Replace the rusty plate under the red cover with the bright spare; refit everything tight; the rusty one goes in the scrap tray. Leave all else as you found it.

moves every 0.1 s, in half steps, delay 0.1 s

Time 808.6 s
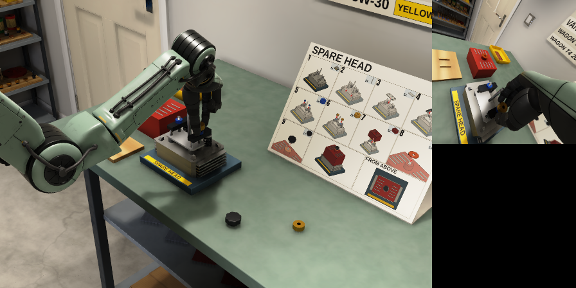C532 R490663530501600500504500600021t519536649i531576650m508577650r487548580e430631448

R500500500501490502500t501509497i499496498m500496498r500501497
R498500499501528502500t502518494i499492497m499493496r500500496
R498498499500558500500t502519494i499491497m499492496
R498498501500570500500t502515495m499493497r500500496
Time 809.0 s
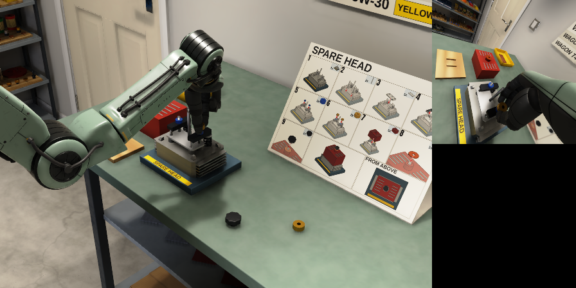C532 R490663530500600500520500598016t519539647i531575649m508575649r487548576e427633447

R498498501500572500500t503517495i498490497m500492497
R498498501499570498500t503520493i498489496m500490496r500500497
R498498501499570498500r500501497
R498498501499570498500t503521493i498488496m500489496r500501497
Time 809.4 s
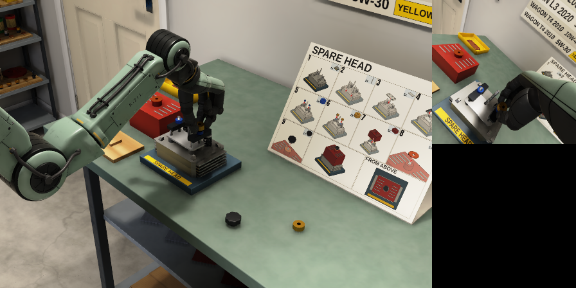C532 R490663530499600500568500573016t519540647i531575649m508575649r487549573e418637447

R499498502499570498500i498488497r500501497
R499498502499570498500r500501497
R498498501500570500500
R501498502498572501500
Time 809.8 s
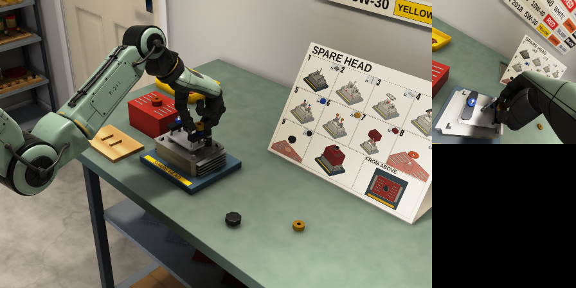C532 R490663530500600501596500529016t518540647i531575650m509575649r487550569e414636452

R501498502498576501500t504519494i498490496m499490496r500502498
R499498502498578499500t504518495i498490497m499491497
R498498501498570499500t502512497i499494498m499494498r500501499
R500498500498540501500t500503500i500498500m500499500r500499501
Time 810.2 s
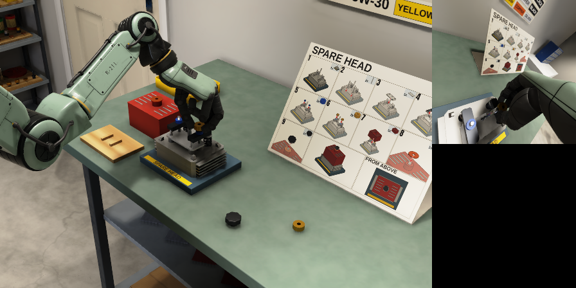C532 R490663531500600501596500473016t519539648i531575650m508575649r486552567e416629464

R500498500498512501500t499500500i500499500m501500500
Rt500499500i500501500m501501500r500499501
hold
Rt500499499i500501499m500501499
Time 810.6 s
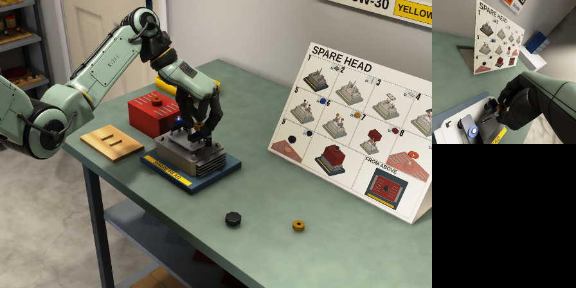C532 R490663531500600500595500468020t518537648i531576650m509577650r487551568e416628465

Rt500497499i500503499m500503499
Rm500504499
R499500498500490500500i499503500m500503500
R499500498500460500500t501498501m500501501r500498505
R499500498500432500500t501498501i500501501r500498507
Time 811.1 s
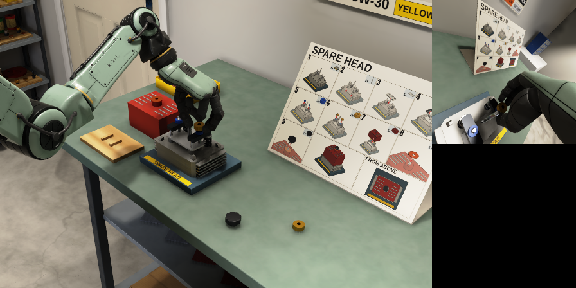C532 R490663531500600500597500475026t518534647i531580649m509580649r487551568e415630462

R499500498500424500500r500498508
R501500498502424499500m499500500r500500506
R501500498502426499500t500499500r500500504
R499500498502428501500r500500503
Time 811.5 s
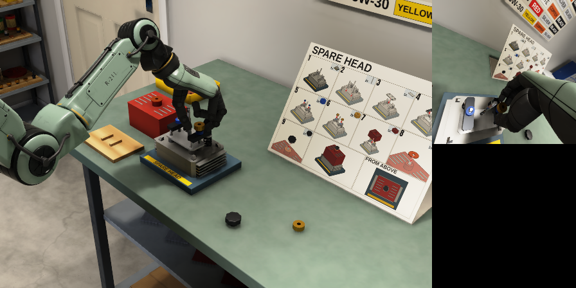C532 R490663530500600499595500531028t519533648i531580650m508580650r487548577e414636451

R500500500502430501500
R502500499502432499500
R502500499500432500500
R502500499501430502500
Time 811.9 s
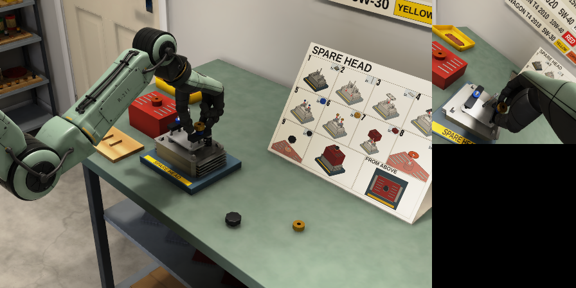C532 R490663530501600499566500575029t519532648i531580650m508580650r487548580e419636447

R502498499502430501500i500499500
R502498499502428501500t501503500i500495500m500496500
R502500499501426502500t501504500
R502500499501442502500i500495500m500495500
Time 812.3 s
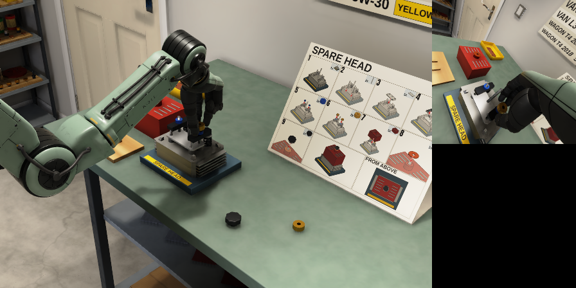C532 R490663530501600500517500599026t519533648i531578650m508579650r487548580e428632448

R502498499501472502500t500503500m501500500
R498498499501510502500t500503501i500499500m500501500
R496500499500546500500t500504499i499496499m500497499r500500499
R496500499500566500500t501511497i498492498m499493498r500500497
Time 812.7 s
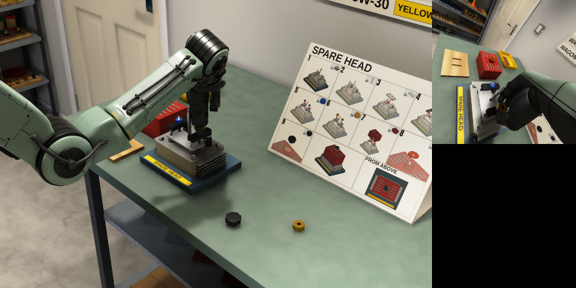C532 R490663530500600500508500600021t519536649i531576650m508577650r487548580e428632448

R498500501500570500500t502517494i498489496m500490496r500500496
R500500500499570498500m500489496
R500500500499570498500t502516495r500500497
R499498498499568498500t502517494i498490497m499490496r500500497
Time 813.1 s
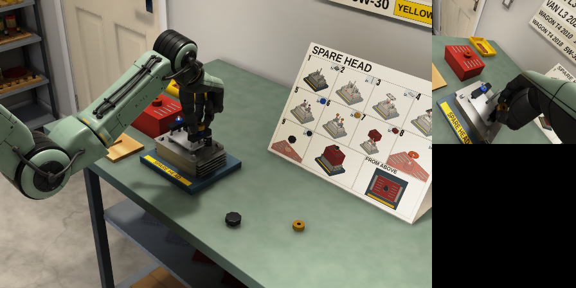C532 R490663530500600500558500582016t520539648i531573649m508576649r487548576e418636447

R499498498499568498500t502518494m499489496r500500497
R500498500500570500500r500501497
R500498500500570500500t501516495m500490496r500501497
R500498500498570501500r500501497
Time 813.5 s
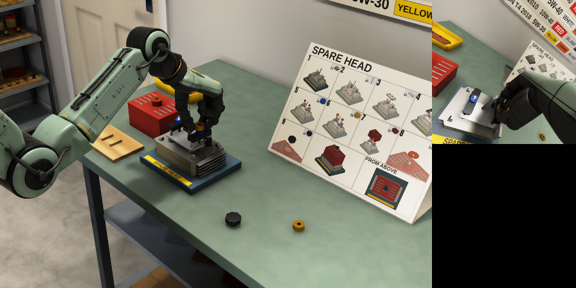C532 R490663531499600501591500541016t521540648i531574650m508575650r487549572e414636451

R499498498498574501500t500514495i498491497m500491496r500501497
R499500498498576499500t500513495m500492496
R499500498498576499500t500511496i499493497m500493497r500501498
R498498499498554501500t500506499i500497499m500497499r500500501
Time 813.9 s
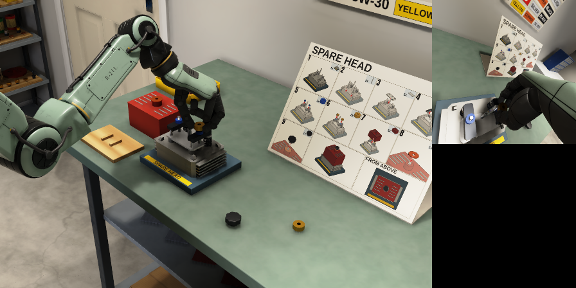C532 R490663531500600500599500485016t521539647i531574650m508575649r487550569e416630463

R498498499498522501500t500501500i500501500m500500501
R499498496500480500500t500500501m500501500
R499498496501442502500t501500500i499501500
R497500497501426502500t500500499i500501500m500501500
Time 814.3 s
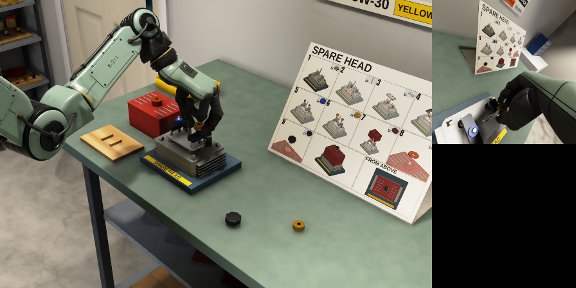C532 R490663531500600500598500481019t521537648i531575650m508576650r487550570e415631461

R499500498500422500500t499499499i500501500m500502500
R500500500502422499500t499497500i500502500m500504500
R500500500502426499500m500503500
R499500498502428499500i500502500m500501500
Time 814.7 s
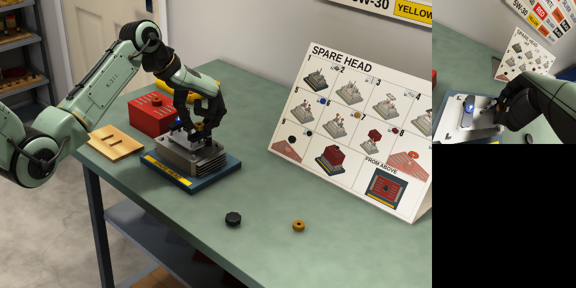C532 R490663530500600499593500537024t521536648i531578650m508579650r487550570e415636451

R499500498502428501500t500499500i500502500r500499503
R502498499502430501500t499498500r500499506
R504498499502430499500r500499507
R502498499502430499500
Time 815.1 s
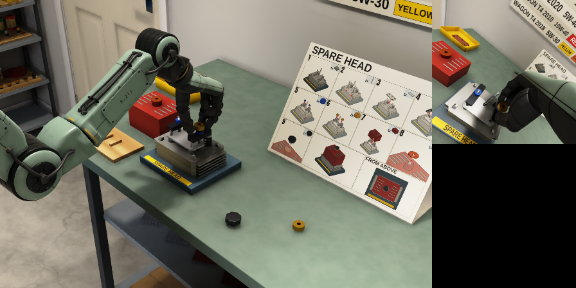C532 R490663530500600499561501579027t520534648i531580650m508580650r487549574e419636447

R502498499502428501500t500500501i500497500m500498500r500500505
R502498501502426501500t500503501i500494500m500495500
R502498501502430501500
R502498499502456501500t500505500m500501500
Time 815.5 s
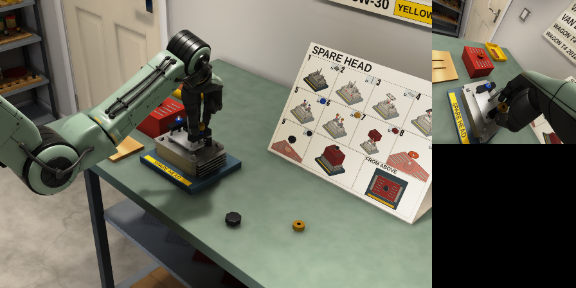C532 R490663530501600499511501599023t520534649i531576650m508577650r487549580e429631448

R500498500502488501500t500505499i499498499m500498499r500500499
R498498499500526500500t501512496i499494497m500495497r500500496
R496498499500558500500t502518494i498491497m499491497
R496498501502570499500t502518494i498490497m499491497r500500496
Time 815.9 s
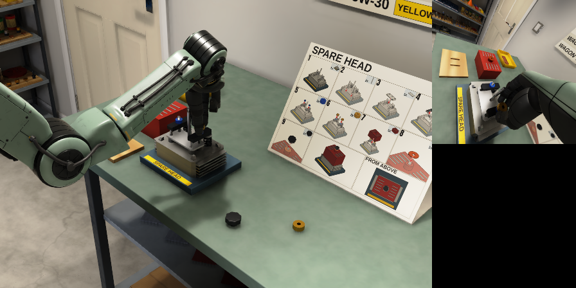C532 R490663530500600499514501599018t519539648i531575649m508576649r487549578e426633447

R498496501502572499500t503519493i498489497m499490496r500500497
R498496501499570498500t503519493m500490496r500500497
R499496502499568498500t503521493i498487496m500488496r500500497
R499496502499568498500r500501497
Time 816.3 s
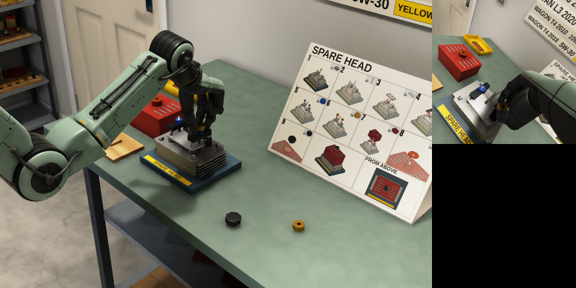C532 R490663530499600500563500578016t519540647i531575650m507575649r487549574e418637447

R498496501499570498500m500489496r500501497
R498496501499570498500t502519494m500490496r500501497
R499498502500570500500t502517494i499489496m500491496r500501497
R499498502500572500500t502515495i499490497
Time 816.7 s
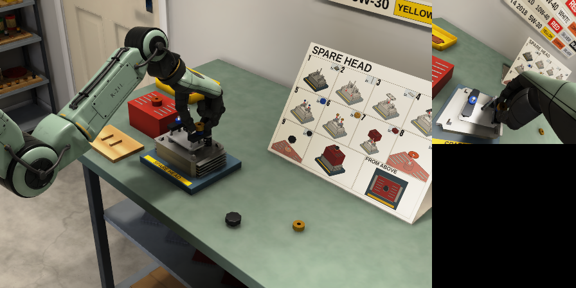C532 R490663530500600500594500535016t520540648i530575650m508575649r487550570e414636452

R498496501498576501500t502514496i499491498m500493497r500501498
R499496502498578501500
R499498502498570499500t500509497i499494498m500495498
R498496501498540499500t500502499i500499499m500499499r500500501
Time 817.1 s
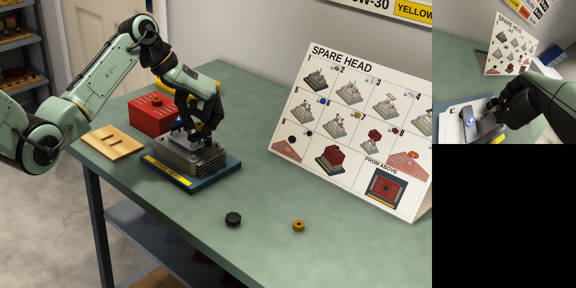C532 R490663531500600501598500478016t520539648i531574650m508575649r487551567e416629464

R498496501498502501500t500500499i500501500m500501500
R499498498498460501500t500499500i500501500
R499498498500430500500
R499498498500422500500t500499500i500501500m500501500
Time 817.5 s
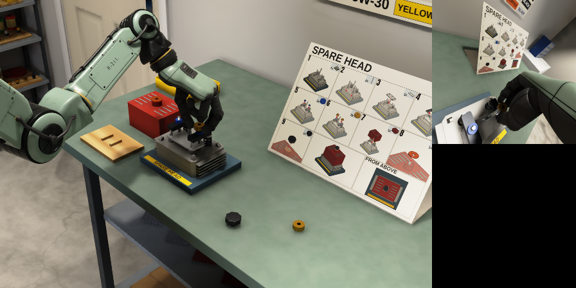C532 R490663531500600499599500488020t520537648i532576650m508576649r487551568e415632459

R499500498500424500500t500497500i500503499m500504500
R500500500502426501500t500497500
R499500498502430501500
R501500498502430499500t500498500r500498503
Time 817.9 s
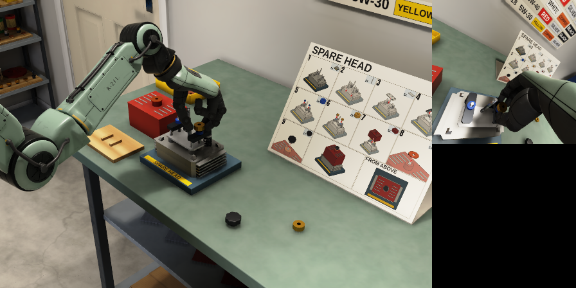C532 R490663531500600499590500544026t519535648i532579649m508580650r487551568e415637450

R501500498502430499500i499501500r500499506
R501500498502432501500t500498501i499501501r500499506
R502500499501432502500r500499507
R502500499501430502500i500501501r500499506
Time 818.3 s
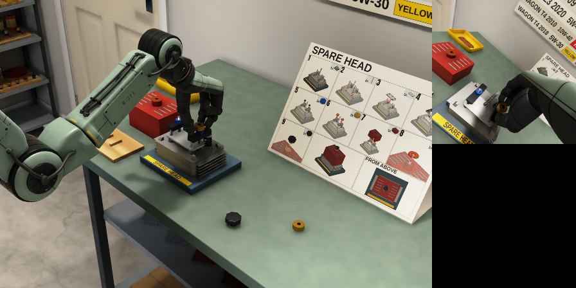C532 R490663530500600500555500583029t519533648i531581650m508580650r487550574e420636446

R502500499501428502500t500503500i500497500m500496500
R502500499501426502500t500506500i500494500
R502498499502442501500i500494500m500496500
R502498499502472501500t500501500i500499500m500500499
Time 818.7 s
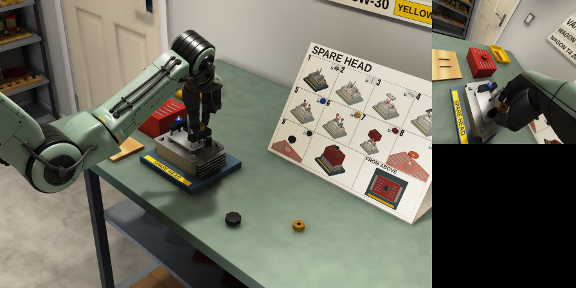C532 R490663530501600500504500600022t519536649i531577650m508577650r487549579e430630449

Rt501508497i499497498m500497498r500500498
Rt502516495i499492497m500493497r500500496
Rt502522492i498489496m499490496
Rr500500497
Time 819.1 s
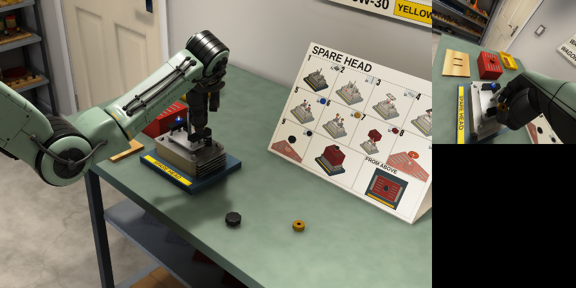C532 R490663530500600500498500600018t520539648i530576649m508576648r487549577e431630449

Rt502521493i499488497m499490497r500500497
R498498501500516500500r500500497
R498498501500546500500r500500497
R498498501500566500500i498490497r500501497
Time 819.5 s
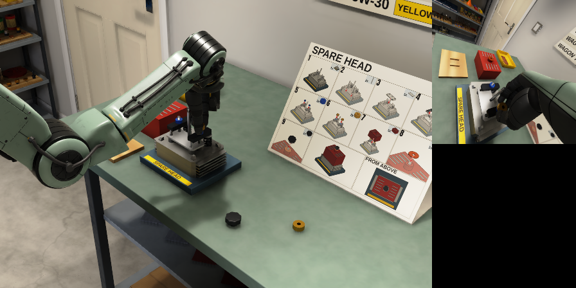C532 R490663530500600500514500599016t519539648i531574650m507574649r487549573e428632447

R498498501499570498500
R498500501499570498500t502519494i498491497r500501497
R498500501500570500500
R498498501498568501500t502518494i498492497m500492497r500501497
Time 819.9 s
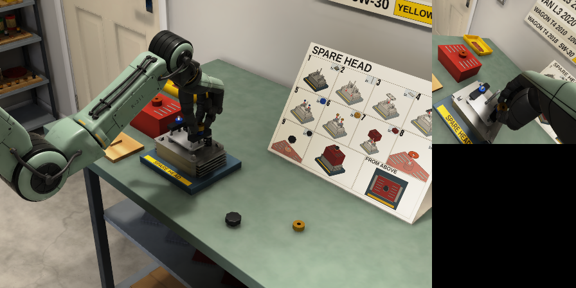C532 R490663530499600501563500578016t519539648i531574650m507575649r487550569e418637446

R498498501498568499500t502517495
R498500501499570498500t502516495r500502499
R498500501499570498500
R500498500498572501500t503517494i499491497
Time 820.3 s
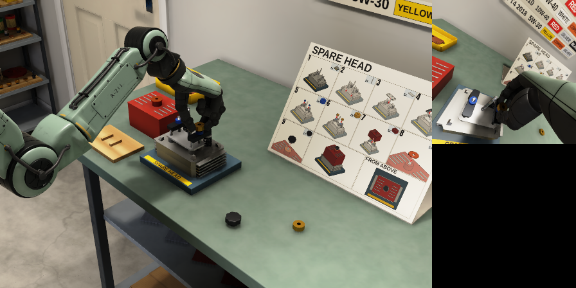C532 R490663531500600501594500535016t519539648i530575649m507575649r487552568e414636451

R500500500498574501500
R500500500498576501500
R498498501498578501500t502517495
R498498501498556501500t501508498i499496499m500496499
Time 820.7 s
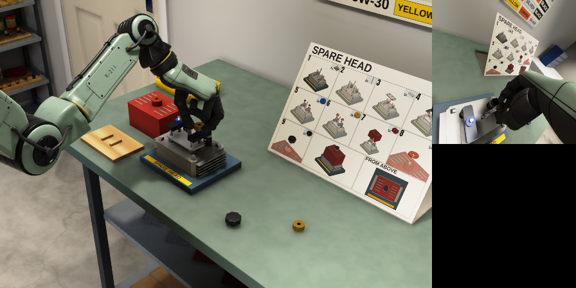C532 R490663531500600501597500477016t519539648i531575649m507575649r487552568e416630463

R500498500498522501500t500499500i499500500m500500501
R499498498498480501500i500501500m500501500
R499500496498442501500t500499500
R497500497500426500500i500501500m500501500
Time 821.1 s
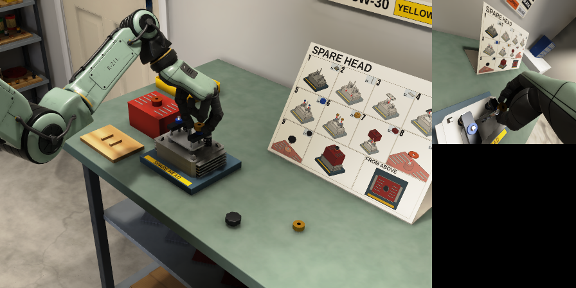C532 R490663531500600499599500488020t519537648i531577650m507576649r487552568e415631461

R499500498502424499500t500498500i500501500m500502500
R500500500502424499500i500502500m500503500
R500500500502428499500t500498500i500502499m500503499
R501500498502430499500m500501500
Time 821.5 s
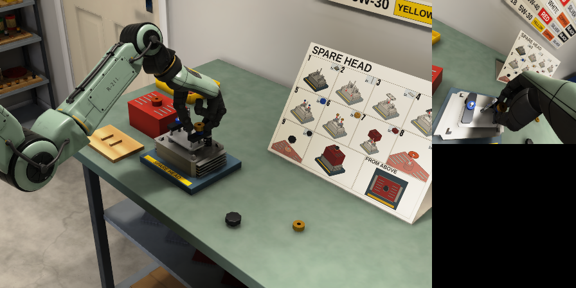C532 R490663531500600499590500544024t519536648i531579650m507579649r487552568e414636450

R501500498501430502500t500498500i499500500r500499502
R502498499501432502500i500500501m501500501r500498506
R502498499502432501500t500498501m501501501
R502500499502432501500m501501500r500498506
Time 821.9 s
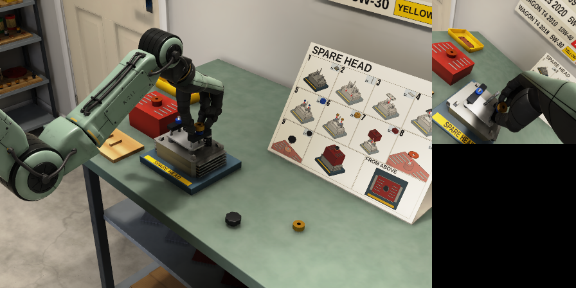C532 R490663530500600499555500584027t519534648i531580650m508579650r487550572e419636447

R502500499501430502500t500501501i500498500m500498500r500498507
R502500499501428502500t500505500i500495500m500495500
R504500499502430501500i500495500
R502500499502456501500t501503499i500499500m500500499
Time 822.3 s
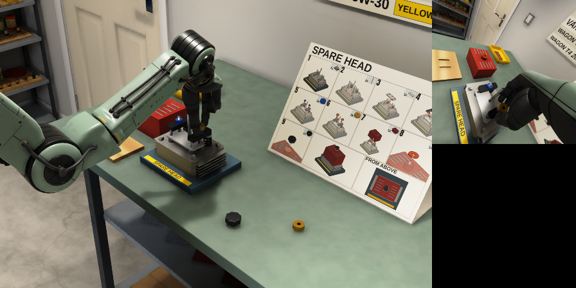C532 R490663530501600500504500600020t519536649i531576650m508576650r487548579e429631448

R499498498501490502500t501510497i499497499m500497498r500500498
R498498499498528501500t502517494i499493497m500494497r500500496
R496500501500558500500t502522492i498489496m499490496
R496498501500570500500r500500496
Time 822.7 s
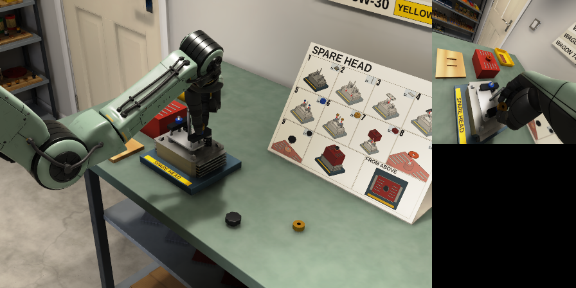C532 R490663530500600500520500598016t519540647i531575649m508576649r487548576e426633447

R498498501500572500500t503521493i498489497m499489496r500500497
R499498502500570500500m500489496r500500497
R498498501499570498500r500501497
R498498501499570498500r500501497
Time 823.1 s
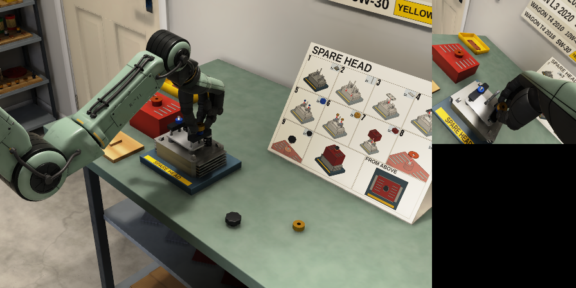C532 R490663530499600500568500574016t519540648i530575650m507575649r487549572e418637447

R498498501499570498500
R499498502499570498500t502520493m500490496r500501497
R499498502500570500500
R499498502498574501500
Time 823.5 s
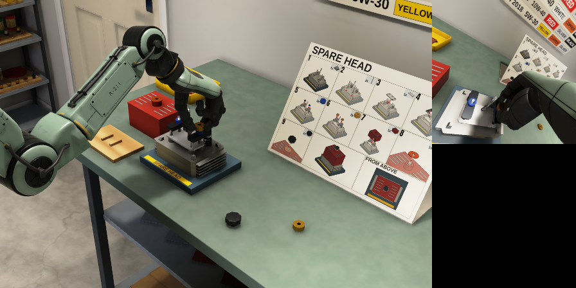C532 R490663530500600501596500529016t519540648i531575650m508575649r487550569e414636452

R499498502498576499500t502519494i499490496r500502499
R499498502498578499500
R500498500498570501500t501513497i499493498m500494498r500501499
R500498500498540501500t500503499i499499500m500498499r500499500
